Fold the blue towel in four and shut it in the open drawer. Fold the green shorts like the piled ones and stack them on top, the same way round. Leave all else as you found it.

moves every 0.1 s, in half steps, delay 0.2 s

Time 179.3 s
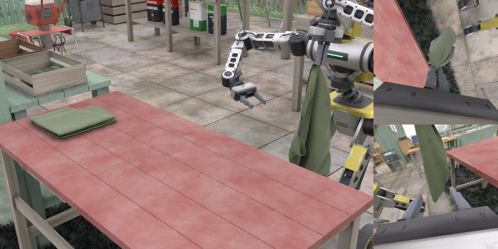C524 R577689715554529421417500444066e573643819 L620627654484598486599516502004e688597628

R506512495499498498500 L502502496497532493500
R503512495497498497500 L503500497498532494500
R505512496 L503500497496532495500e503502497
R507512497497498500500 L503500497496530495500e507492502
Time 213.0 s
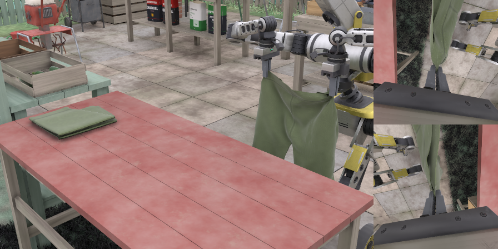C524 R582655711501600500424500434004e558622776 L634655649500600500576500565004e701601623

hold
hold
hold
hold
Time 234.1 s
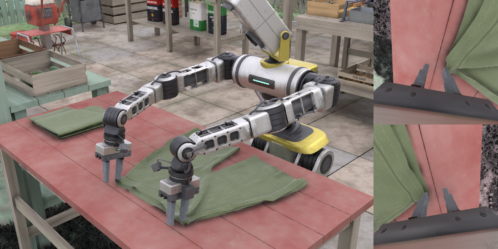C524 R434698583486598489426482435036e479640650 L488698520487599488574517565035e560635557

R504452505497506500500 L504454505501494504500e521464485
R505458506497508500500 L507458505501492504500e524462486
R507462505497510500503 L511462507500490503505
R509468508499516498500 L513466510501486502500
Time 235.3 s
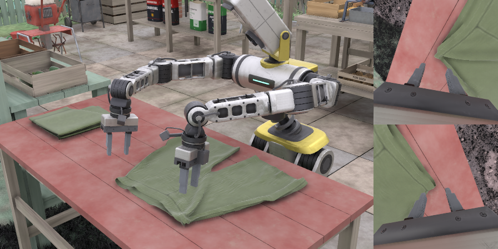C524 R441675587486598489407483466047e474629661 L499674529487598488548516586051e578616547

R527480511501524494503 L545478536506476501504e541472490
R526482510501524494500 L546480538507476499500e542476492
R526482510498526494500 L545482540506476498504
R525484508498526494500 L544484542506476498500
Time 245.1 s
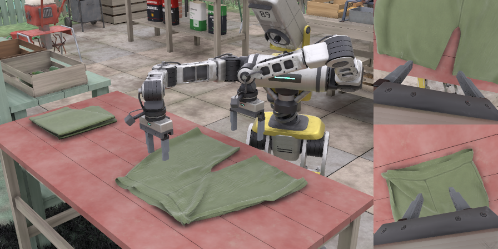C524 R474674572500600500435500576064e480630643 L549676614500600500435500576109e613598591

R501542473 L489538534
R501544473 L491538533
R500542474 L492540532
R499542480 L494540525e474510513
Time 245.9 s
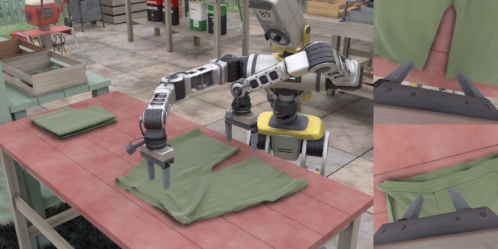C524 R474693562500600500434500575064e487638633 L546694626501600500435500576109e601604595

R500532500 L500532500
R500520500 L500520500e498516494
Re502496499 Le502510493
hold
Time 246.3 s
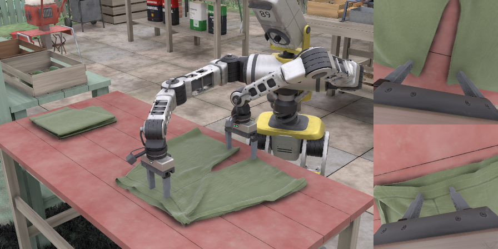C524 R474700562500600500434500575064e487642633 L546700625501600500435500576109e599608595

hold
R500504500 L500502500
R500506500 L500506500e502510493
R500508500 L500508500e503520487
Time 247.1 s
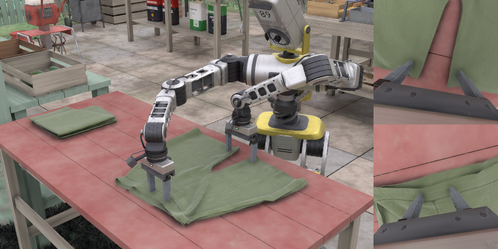C524 R474702562500600500434500575064e487642633 L546702625499600500435500576109e600612592

L500502500
hold
hold
hold
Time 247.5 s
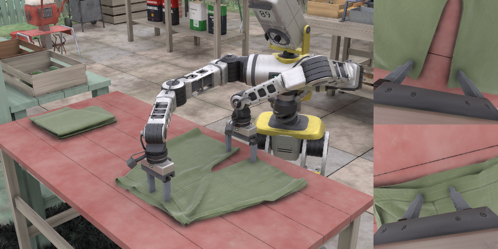C524 R474702562500600500434500575064e487642633 L546703626500600500435500576109e599613592

R500504500 L500502500
L500504500
R500504500 L500506500
hold
R500504500 L500502500
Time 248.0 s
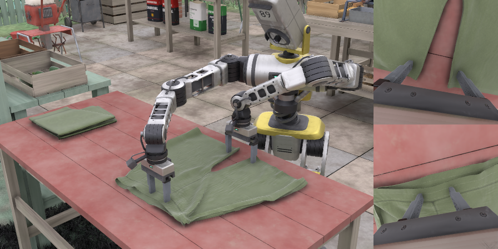C524 R474703562500600500434500575064e487642633 L546703626500600500435500576109e599613592

R500504500 L500504500
R500504500
R500504500 L500502500500500500492
R500506500
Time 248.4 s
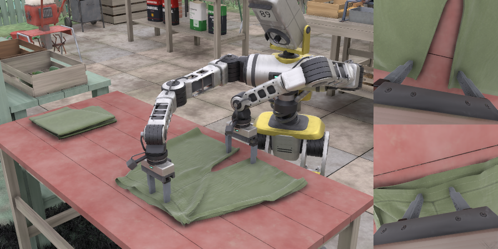C524 R474703562500600500434500575064e487643633 L546704626500600500435500576109e599613592

L500504500
R500506500502502499500
L502504499500500500495
hold
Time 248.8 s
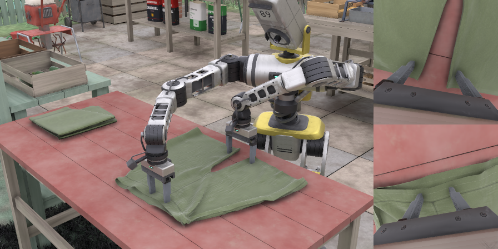C524 R474704562500600500435500576064e488643633 L546704626499600500435500576101e599613592

R500508500 L502504499499500498493
hold
R500506500500500500494 L500504500500500500494
hold
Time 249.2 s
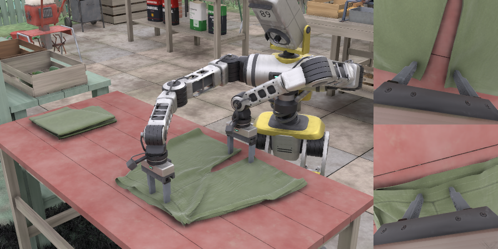C524 R474704562500600500435500576064e488643633 L546704626499600500434500576090e599613592

hold
hold
R500508500499500498496 L502504499500500497494
hold
R500506500502500499496 L500504500500500500494
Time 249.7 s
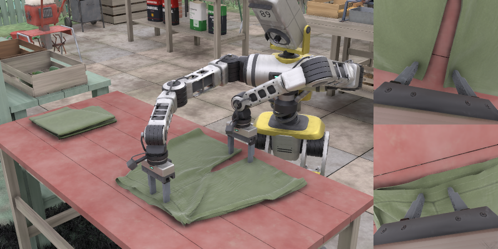C524 R474704562500600500435500576055e488643633 L546704626499600500434499576078e599613592

hold
R500508500500500500495 L502504499500500500493
hold
R498506501499500498496 L502506499499500498494
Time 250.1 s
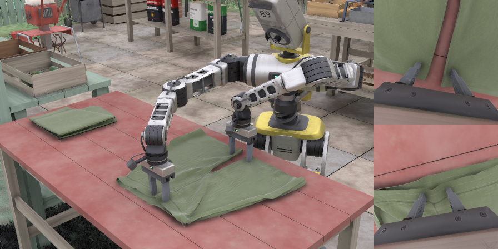C524 R474704562500600500435500576047e488643633 L546704626499600500434499576066e599613592

hold
R500508500502500499496 L500504500502500499494
hold
R500508500500500500496 L502506499499500498494
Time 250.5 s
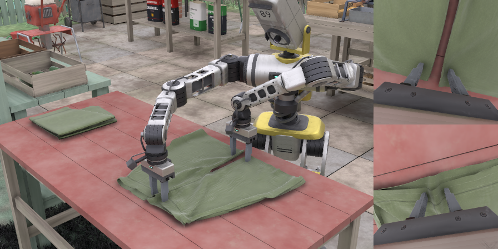C524 R474704562500600500435500576039e488643633 L546704626499600500434500576054e599613592

hold
R498508501500500500495 L502504499500500500493
hold
R500508500502500499496 L500506500500500500494
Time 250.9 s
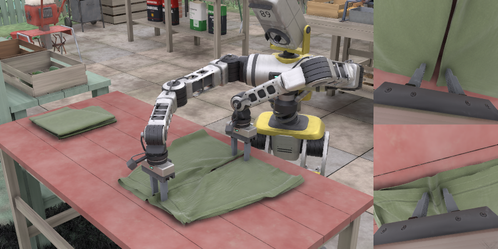C524 R474704562500600500435500576031e488643633 L546704626499600500434500576042e599613592

hold
hold
L502504499500500497500
hold
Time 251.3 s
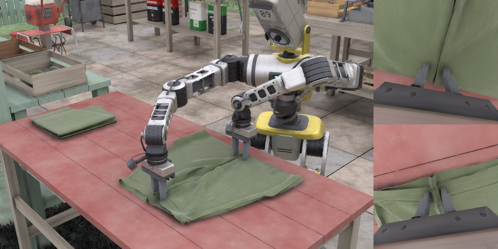C524 R474704562500600500435500576027e488643633 L546704626499600500434499575036e599613592

hold
L500498500
L501490502500500500514
L500486500
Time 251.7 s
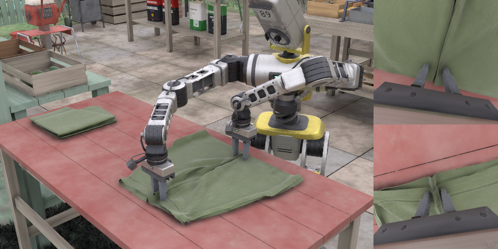C524 R474704562500600500435500576027e488643633 L546704626500600500434500575036e599613592

L498488501500500500526
L497492503
L498496501502500499508
L499502498
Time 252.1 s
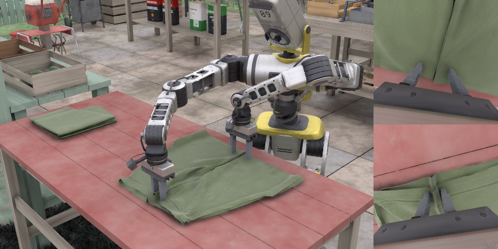C524 R474704562500600500435500576027e488643633 L546701626499600500434500576064e600612592

L499508498
L500514500
L500514500
L500510500
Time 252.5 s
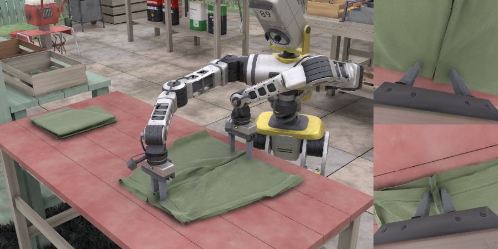C524 R474704562500600500435500576027e488643633 L546702626500600500434500576072e599613592

hold
hold
hold
hold
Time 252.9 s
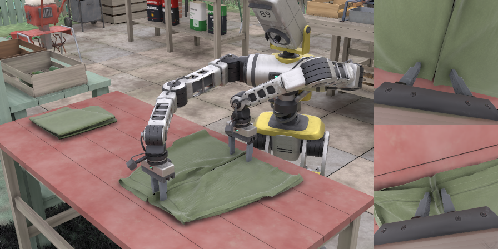C524 R474704562500600500435500576027e488643633 L546704626500600500434500575072e599614592

L499504498
L499506498
R500506500 L499506498
L499506498
R500508500
L500506500499500498494
hold
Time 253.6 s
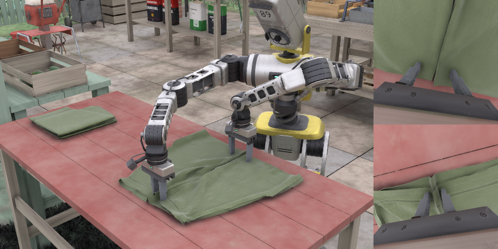C524 R474704562500600500435500576027e488643633 L546704626500600501434499576072e599614592

hold
L500506497500500500500
L500506497500500500497
hold
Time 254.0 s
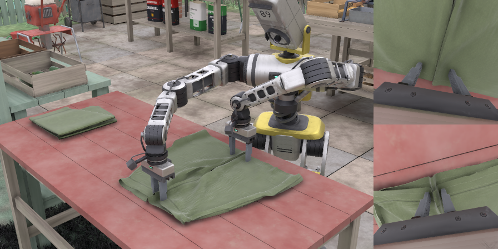C524 R474704562500600500435500576027e488643633 L546704626500600500434500576066e599614592

hold
hold
L500506500499500498495
R500506500
hold
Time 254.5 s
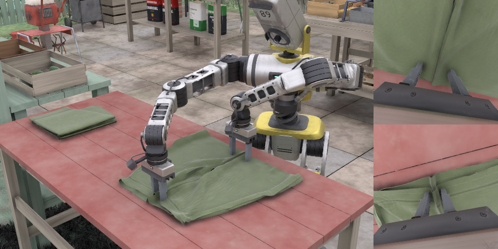C524 R474704562500600500435500576027e488643633 L546704626500600500434500576058e599614592

R500508500
L502504499500500500497
L502504499500500500497
hold
L502506499
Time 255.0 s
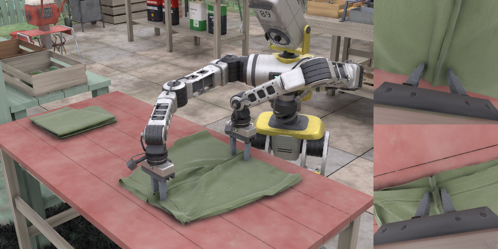C524 R474704562500600500435500576027e488643633 L546704626499600500435499576056e599614592

R500506500 L502506499499500498495
hold
hold
R500508500
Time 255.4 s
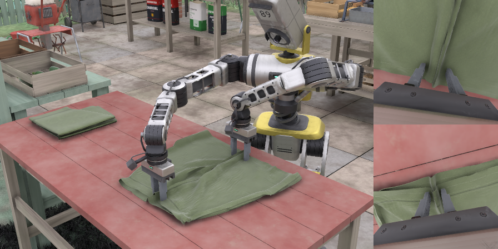C524 R474704562500600500435500576027e488643633 L546704626499600500435500576051e599614592

L502504499502500499496
L502506499
hold
L500506500499500498500
L500506500499500498496
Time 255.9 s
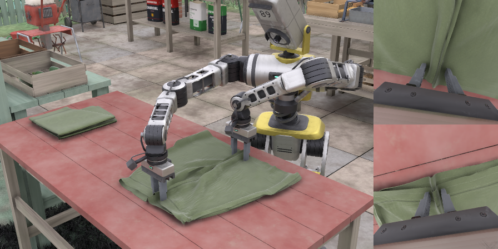C524 R474704562500600500435500576027e488643633 L546704626500600501435499576047e599614592

hold
hold
hold
L502506499500500500495
hold
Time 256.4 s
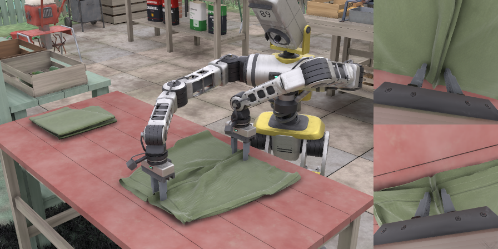C524 R474704562500600500435500576027e488643633 L546704626500600500435500576043e599614592

hold
hold
L502506499499500498496
hold
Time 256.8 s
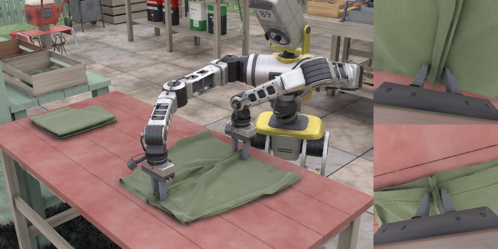C524 R474704562500600500435500576027e488643633 L546704626499600500435499576039e599614592

hold
R500506500
L502506499502500499496
R500508500
hold
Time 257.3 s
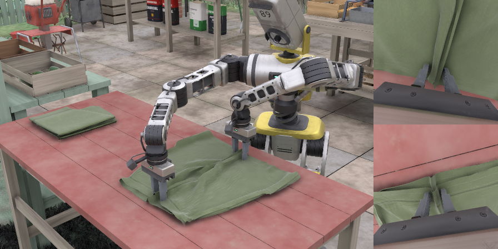C524 R474704562500600500435500576027e488643633 L546704626499600500435500576031e599614592

hold
L502506499499500498495
hold
hold
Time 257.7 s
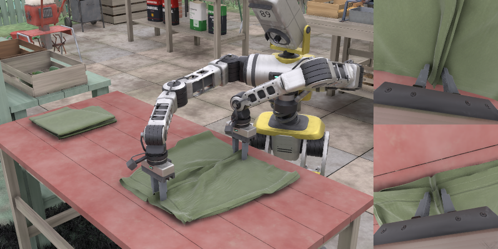C524 R474704562500600500435500576027e488643633 L546704626500600500435500576027e599614592

hold
R500508500500500500495 L502506499500500500496
hold
hold
R498506501
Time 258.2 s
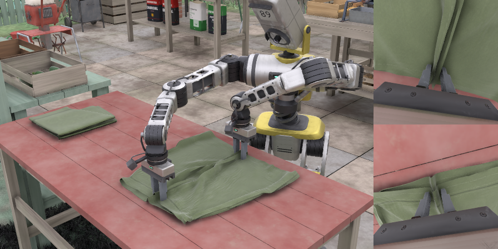C524 R474704562500600500435500576022e488643633 L546704626499600500435500576023e599614592

R498508501502500499496 L502506499500500497496
hold
hold
hold
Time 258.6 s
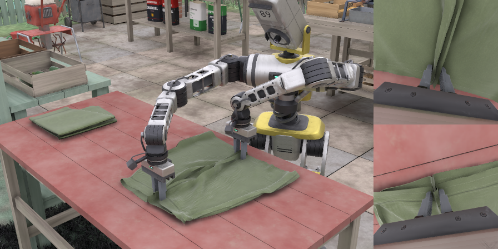C524 R474704562500600500435500576018e488643632 L546704626500600500435500576019e599614592

R500508500500500500496 L500506500500500500495
hold
R498508501 L502506499
hold
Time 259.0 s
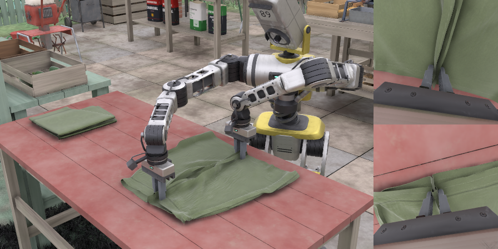C524 R474704562500600500435500576015e488643633 L546704626500600500435500576015e599614592

R498508501500500500495 L502506499500500500496
hold
hold
R498508501502500499500
R498508501502500499497 L502508499499500498497
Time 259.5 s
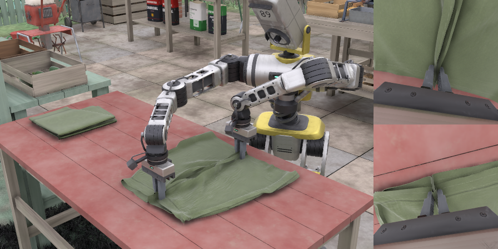C524 R474704562500600500435500576011e488643633 L546704626499600500435499576011e599614592

hold
L500506500
hold
R498510501500500500497 L500506500502500499497
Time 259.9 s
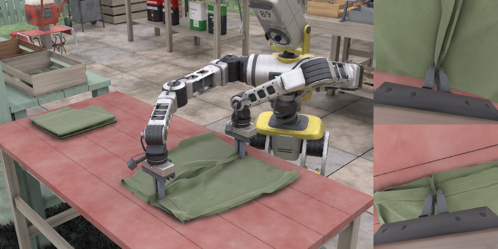C524 R474704562500600500435500576007e488643633 L546704626500600499435500576008e599614592

hold
R497508503
hold
hold
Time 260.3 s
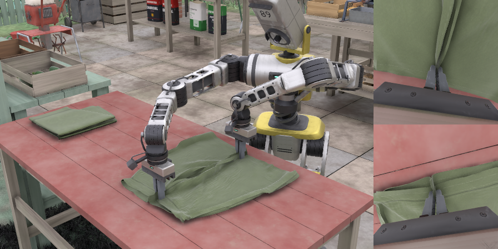C524 R474704562500600499435501576005e487643633 L546704626500600500435500576004e599614592

L500506500500500500490
hold
R498506501
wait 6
R498496501 L500494500
R498486501 L500484500
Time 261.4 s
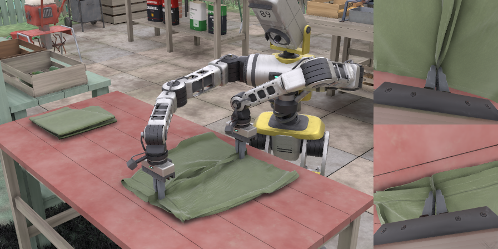C524 R474703562500600499435501576005e487643633 L546704626500600500435500576004e599614592

R498474501 L500474503
R500466500 L500466503
R500462500 L500462500
R500458500 L500460500
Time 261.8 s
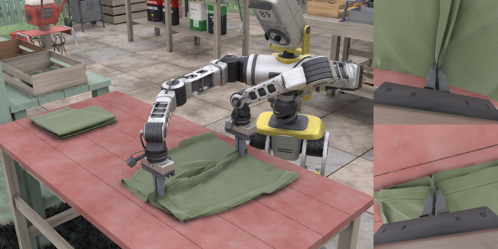C524 R474700562500600500435500576005e487641633 L546700626500600500435500576004e601612592

R500456500 L500458500
R501454502 L500456500
R500454500 L500454500
R500454500 L500452500e511474507
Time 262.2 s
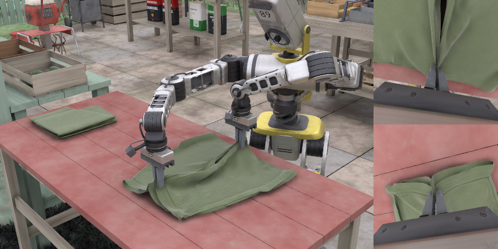C524 R474690562500600500435500576005e486637634 L546690626500600500435500576004e603608592

R500454500 L500454500499498498500
R502454499 L500456500
R502458499 L500458500
R500460500 L499458498
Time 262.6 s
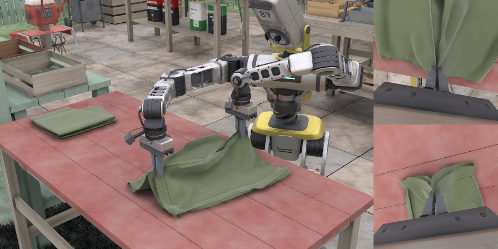C524 R474680562500600500435500576005e487632633 L546680626500600500434500575004e606603593

R500462500 L500462500
R500464500 L500466500
R500470500 L500470500
R500476500 L500476500
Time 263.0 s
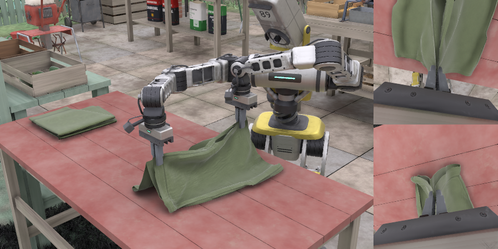C524 R474671562500600500435500576005e489628632 L546671626500600500434500575004e608600593

R500486500 L500486500
hold
R500500500
hold
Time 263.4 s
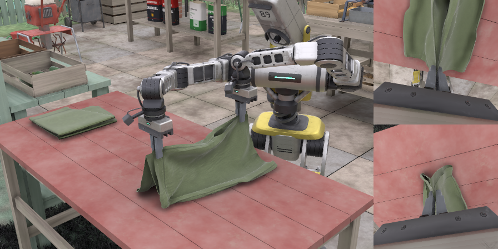C524 R474667562500600500435500576005e489627632 L546667626500600500434500575004e608599593

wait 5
R501490502500498500500 L500490500
R500478503 L500478497501498502500
R501470502501498502500 L500470497e509486505
R500468500e512476496 L502468499e506484508
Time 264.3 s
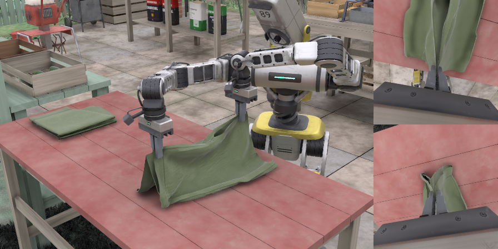C524 R474666563500600500434500575005e489626632 L545666626500600500434500575004e609598593

R500464500 L503466500e508486507
R501460502499502498500 L506462498500502500500e511486504
R505460506500504500500 L515460493500506500500
R505458509500506500500 L521458491500508500500
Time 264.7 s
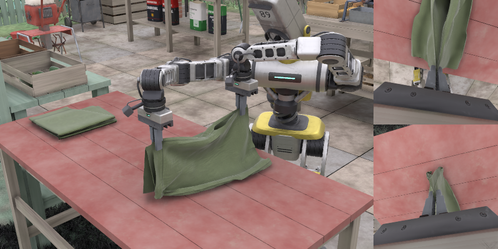C524 R475658563500600501434500575005e492621630 L546659625499600500434500575004e611595595

R508458509500508500500 L527458489499508498500
R509458511500510500500 L530456486499508498500
R510458512500512500500 L531458485502512499500
R510458515500512500500 L535460482502512499500
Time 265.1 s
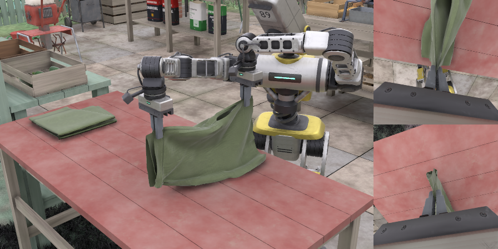C524 R476649565500600500438500579005e493617631 L551649623499600500439500579004e617592593

R511460517500514500500 L536462481499512498500
R512464518500514500500 L538464480499514498500
R514468520500514500500 L539468479500516500500e542492492
R516472520500516500500e488480520 L541472477500516500500
